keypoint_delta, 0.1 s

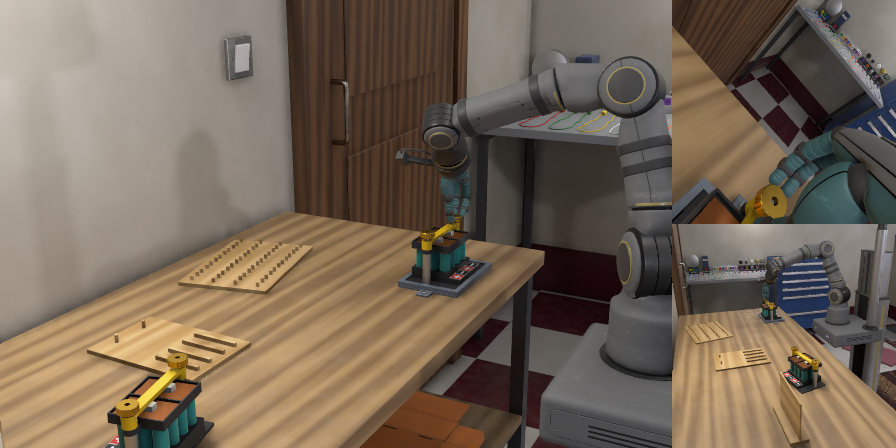R 211 469 1514, 0 100 0, 48 0 88, 26, tips 12 20 105, 20 59 105, 5 59 105. Base. Camera 573, -1 30 95, 100 3 0

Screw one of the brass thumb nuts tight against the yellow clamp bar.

R500501499526500489479500509t500498500i500502500m500501500 B500500500
